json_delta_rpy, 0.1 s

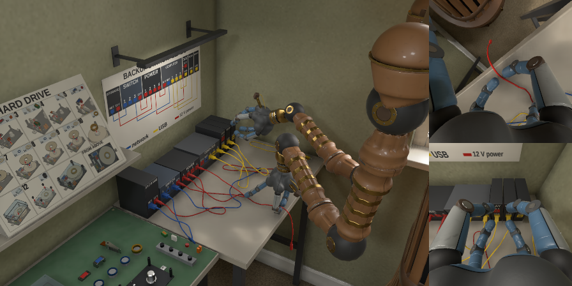R 762 -307 169, 90 0 -45, -32 -70 -63, 42, tips 0 -31 179, 31 0 179, 0 31 179, -31 0 179. L 438 -61 5, 0 0 -100, -6 100 1, 17, tips 0 18 163, 146 0 157, 0 -18 163, -143 0 160. Base. Camera -12 1165 1011, 45 -74 -49, -85 -52 0

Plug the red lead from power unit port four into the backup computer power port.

{"left": {"position": {"x": -0.2, "y": -0.1, "z": -1.2}, "grip": 0.08}}
